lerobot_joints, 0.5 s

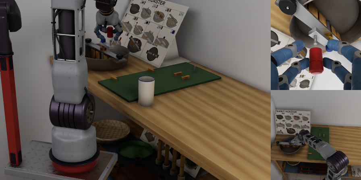R joints -2 -6 116 9 34 -104, 827 38 160, 58 11 -81, -17 98 0, 39, tips 18 -28 147, 18 28 146, -18 17 145, -18 -17 145. Torso joints 173. Camera -901 -531 656, 89 23 -38, 26 -97 2
{"j1.pos": -1.7, "j2.pos": -5.6, "j3.pos": 116.5, "j4.pos": 9.2, "j5.pos": 33.7, "j6.pos": -104.3, "grip.pos": 31, "thumb_x.pos": 18.2, "thumb_y.pos": -27.5, "thumb_z.pos": 146.6, "index_x.pos": 18.4, "index_y.pos": 27.6, "index_z.pos": 146.3, "middle_x.pos": -18.4, "middle_y.pos": 17.4, "middle_z.pos": 144.5, "ring_x.pos": -18.4, "ring_y.pos": -17.2, "ring_z.pos": 144.6, "t1.pos": 173.3}

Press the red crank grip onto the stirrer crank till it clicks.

{"j1.pos": -0.9, "j2.pos": -4.1, "j3.pos": 118.7, "j4.pos": 13.2, "j5.pos": 30.3, "j6.pos": -107.9, "grip.pos": 31, "thumb_x.pos": 18.2, "thumb_y.pos": -27.3, "thumb_z.pos": 146.5, "index_x.pos": 18.4, "index_y.pos": 27.7, "index_z.pos": 146.3, "middle_x.pos": -18.4, "middle_y.pos": 0.8, "middle_z.pos": 137.7, "ring_x.pos": -18.4, "ring_y.pos": -0.7, "ring_z.pos": 137.8, "t1.pos": 173.3}
